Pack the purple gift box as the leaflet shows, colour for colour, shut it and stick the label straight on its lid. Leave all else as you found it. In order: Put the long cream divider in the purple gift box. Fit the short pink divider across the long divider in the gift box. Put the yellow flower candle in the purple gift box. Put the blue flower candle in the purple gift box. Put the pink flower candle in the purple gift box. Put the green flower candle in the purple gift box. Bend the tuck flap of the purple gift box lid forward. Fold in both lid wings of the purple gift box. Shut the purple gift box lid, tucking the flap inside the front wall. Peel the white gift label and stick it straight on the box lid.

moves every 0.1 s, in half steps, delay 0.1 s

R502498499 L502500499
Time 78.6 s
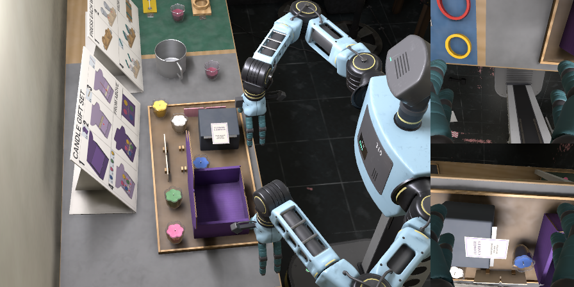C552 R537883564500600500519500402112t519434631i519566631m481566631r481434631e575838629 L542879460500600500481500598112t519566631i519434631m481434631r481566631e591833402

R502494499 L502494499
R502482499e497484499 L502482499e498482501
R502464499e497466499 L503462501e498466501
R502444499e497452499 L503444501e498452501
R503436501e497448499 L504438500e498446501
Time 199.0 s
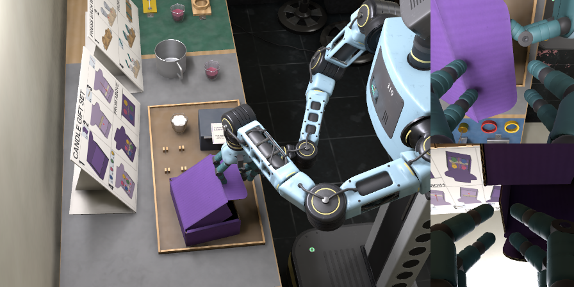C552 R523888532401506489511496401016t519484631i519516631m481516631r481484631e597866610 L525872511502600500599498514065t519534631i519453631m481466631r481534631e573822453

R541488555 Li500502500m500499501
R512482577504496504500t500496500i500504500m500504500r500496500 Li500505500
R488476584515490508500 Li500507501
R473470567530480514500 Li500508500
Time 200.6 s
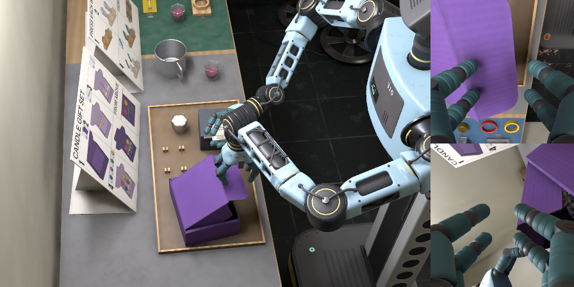C552 R508876544430512429544585471024t519480631i519520631m481520631r481480631e583836641 L525873511502600500599498514052t519534631i519466631m481466631r481534631e573822453

R450494462566456525500e452490470 Lm500500501
R448494454567456527500e455506455
R448492445566456525500e447508444
R450496440566454525500
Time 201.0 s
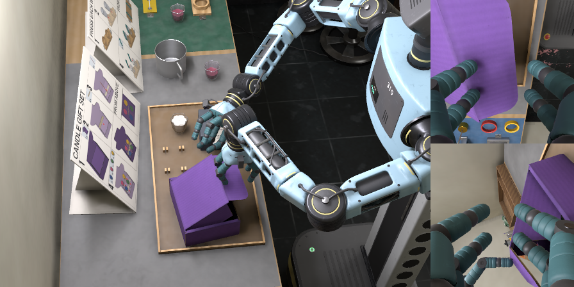C552 R499876538447531421531594515024t519480631i519520631m481520631r481480631e576835635 L525873511502600500599498514052t519534631i519466631m481466631r481534631e573822453

R451502437566454525500
R454512431565454528500
R460526428565454528500
R466542423565456528500
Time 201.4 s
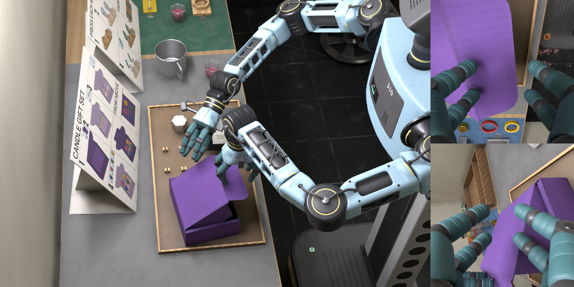C552 R491877528461553424508584554024t519480631i519520631m481520631r481480631e564833621 L525873511502600499599498514052t519534631i519466631m481466631r481534631e573822453

R472558418567456527500
R479572417564458526500 Lm500499500
R483582421559462524500m500502501
R491582437547470519500
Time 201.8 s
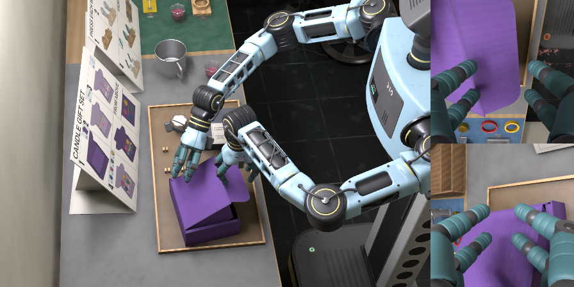C552 R486887515469573438480558579024t519480631i519520631m481516630r481480631e556830599 L525873511502600500599498514052t519534631i519466631m481466631r481534631e573822453

R501572462529482513500m500506503
R507556483514492506500m500511504
Rm500517507
Rm500524510
